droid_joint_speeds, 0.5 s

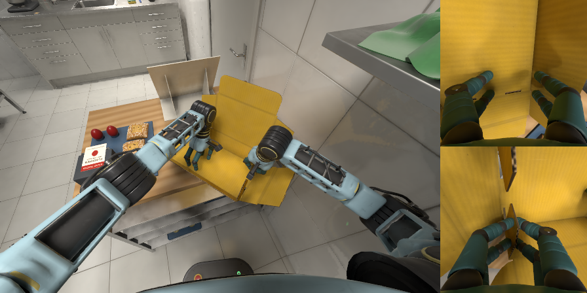R joints 25 41 -42 119 35 -94 0, 450 -175 966, 30 1 -95, 62 76 20, 0, tips 18 -5 130, 19 7 131, -19 3 129, -19 -10 126. L joints 60 -9 -57 37 43 -100 -3, 517 37 928, -19 16 -97, -73 63 25, 64, tips 18 40 131, 19 -40 131, -19 -42 131, -19 41 131. Torso joints 818. Base. Head -6 52. Camera 127 -8 1511, 61 -7 -79, -11 -99 0

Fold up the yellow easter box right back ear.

[0.29, 0.04, -0.03, -0.45, 0.32, 0.15, -0.94, 1.00, 0.000, 0.000, 0.000, 0.000, 0.000, 0.000, 0.000, 0.003, 0.002, 0.000, 0.002, 0.000, -0.15, 0.00, 0.14, 0.23, -0.02, -0.09, 0.75, 0.42, 0.000, 0.000, 0.000, 0.000, 0.000, 0.000, 0.000, 0.002, 0.000, 0.000, 0.000, 0.000, 0.000, 0.000, 0.000, 0.000, 0.00, 0.00]
